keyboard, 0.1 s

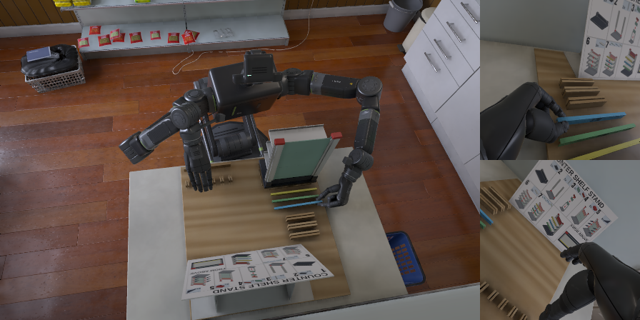R -82 945 466, 0 100 0, 32 0 -95, 96, tips 15 -12 123, 21 106 124, 4 106 125, -13 107 122, -28 104 102. L 363 1116 434, -76 64 -10, -19 -7 98, 0, tips 15 -37 124, 16 -55 125, 7 -44 65, -9 -41 58, -21 -40 52. Base. Camera 1981, 4 88 48, 100 -4 0

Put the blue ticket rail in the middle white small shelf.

L> d9 r10 w2
